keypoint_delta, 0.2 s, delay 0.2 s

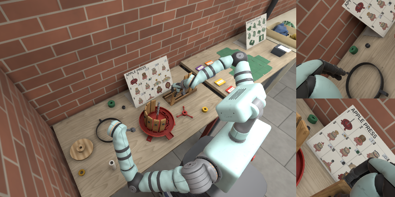R 216 874 794, -1 100 1, -70 -1 71, 6, tips 13 29 104, 17 48 105, 3 47 105. L -151 849 468, 0 100 0, 44 0 -90, 81, tips 13 10 103, 18 -89 104, 3 -90 105. Base. Camera 1092, 2 76 65, 100 -3 0

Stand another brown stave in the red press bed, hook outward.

R466490393497500506504500496t500511496i500494498m500496498 L500500500500500500500500500 B500500500
